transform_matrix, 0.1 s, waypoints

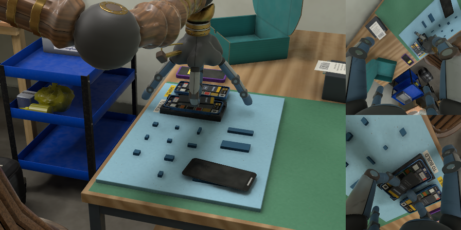R 603 131 42, 1 0 -100, -9 100 0, 31, tips 0 -25 163, 130 0 170, 0 26 163, -130 0 170. L 738 285 449, 0 0 -100, 0 -100 0, 195, tips 0 110 179, 110 0 179, 0 -110 179, -110 0 179. Camera 794 -1040 629, -19 86 -47, 98 22 1
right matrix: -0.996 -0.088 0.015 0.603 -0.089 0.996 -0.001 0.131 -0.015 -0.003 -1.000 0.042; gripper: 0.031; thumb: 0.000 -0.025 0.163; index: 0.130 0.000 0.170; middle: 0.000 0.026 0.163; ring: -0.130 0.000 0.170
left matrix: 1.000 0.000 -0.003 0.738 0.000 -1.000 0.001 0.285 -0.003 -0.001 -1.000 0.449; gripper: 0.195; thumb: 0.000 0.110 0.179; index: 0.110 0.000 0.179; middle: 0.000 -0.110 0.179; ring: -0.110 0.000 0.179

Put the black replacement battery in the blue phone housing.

right matrix: -1.000 -0.012 0.023 0.602 -0.012 1.000 0.001 0.138 -0.023 0.001 -1.000 0.041; gripper: 0.016; thumb: 0.000 -0.023 0.162; middle: 0.000 0.022 0.161; ring: -0.130 0.000 0.169
left matrix: 1.000 0.001 -0.002 0.738 0.001 -1.000 0.001 0.285 -0.002 -0.001 -1.000 0.449
